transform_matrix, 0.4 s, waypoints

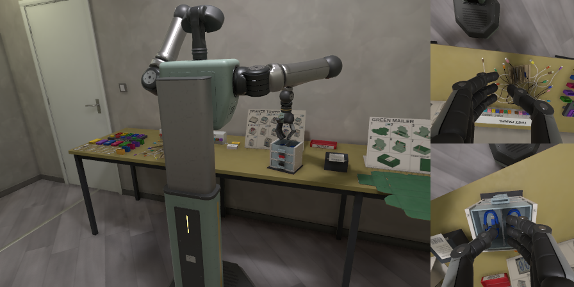R 479 -319 194, 1 -1 -100, 30 95 -1, 16, tips 0 -18 145, 23 15 147, 0 16 146, -23 15 146. L 398 332 335, 1 1 -100, -1 100 1, 15, tips 0 17 144, 23 -15 146, 0 -16 146, -23 -15 146. Base. Camera -991 -457 659, 88 34 -32, 35 -94 -4
right matrix: -0.953 0.301 0.009 0.479 0.301 0.953 -0.010 -0.319 -0.011 -0.007 -1.000 0.194; gripper: 0.016; thumb: 0.000 -0.018 0.145; index: 0.023 0.015 0.147; middle: 0.000 0.016 0.146; ring: -0.023 0.015 0.146
left matrix: -1.000 -0.011 0.006 0.398 -0.011 1.000 0.009 0.332 -0.006 0.009 -1.000 0.335; gripper: 0.015; thumb: 0.000 0.017 0.144; index: 0.023 -0.015 0.146; middle: 0.000 -0.016 0.146; ring: -0.023 -0.015 0.146
base: 0.000 0.000 0.000

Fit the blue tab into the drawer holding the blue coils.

right matrix: -0.955 0.296 0.003 0.520 0.296 0.955 -0.008 -0.334 -0.005 -0.007 -1.000 0.154; index: 0.023 0.016 0.147; ring: -0.023 0.016 0.147
left matrix: -1.000 -0.011 0.005 0.398 -0.011 1.000 0.009 0.331 -0.005 0.009 -1.000 0.335; gripper: 0.016; thumb: 0.000 0.018 0.144; ring: -0.023 -0.016 0.146
